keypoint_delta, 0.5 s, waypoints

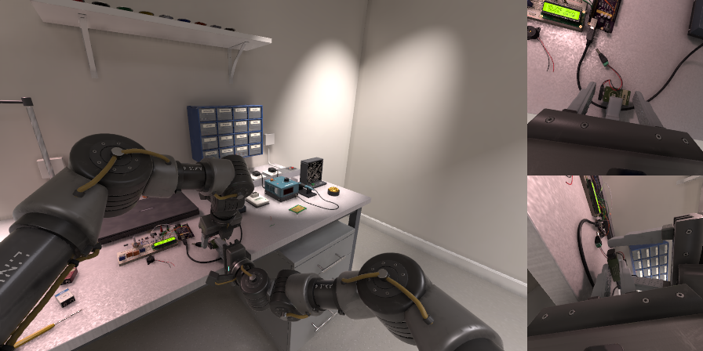R -137 431 576, -59 0 81, 0 -100 0, 16. L -148 418 587, -28 88 38, 81 0 59, 66. Camera 1219, 0 33 94, 100 0 0

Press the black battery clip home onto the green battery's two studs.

R500494500499484500499515500 L501499498484500489516500512
